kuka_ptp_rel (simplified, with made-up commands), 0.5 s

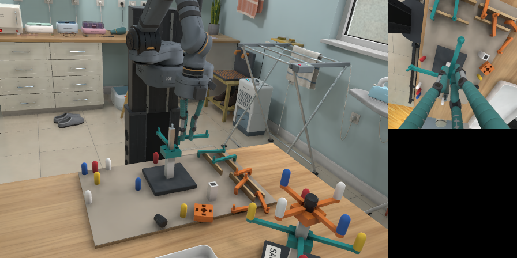R joints 54 -66 28 121 -14 35 37, 469 -74 999, 3 -4 -100, 50 87 -2, 18. Torso joints 859. Base. Camera 1320 -473 1467, -81 40 -43, 41 91 9

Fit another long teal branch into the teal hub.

PTP_REL {A1 0.13, A2 0.19, A3 0.11, A4 -0.10, A5 0.01, A6 -0.03, A7 -0.31}
GRIP(9.4)
